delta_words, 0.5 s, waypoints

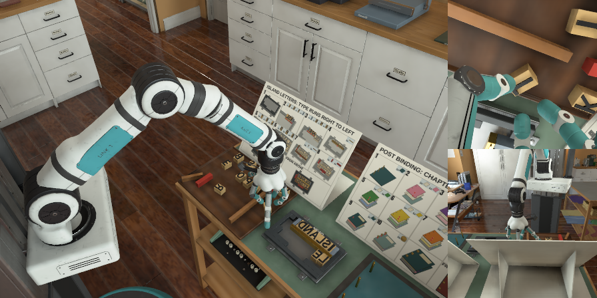R 102 995 811, 0 100 0, 98 0 18, 34, tips 0 -25 147, 113 -36 129, 14 20 147, -15 20 147, -113 -36 129. Base. Camera 1057, -3 68 73, 100 5 0

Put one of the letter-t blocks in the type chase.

R left 1 down 4 away 3 cw 2 open 1t500500500i500500500m500500500r500500500l500500500
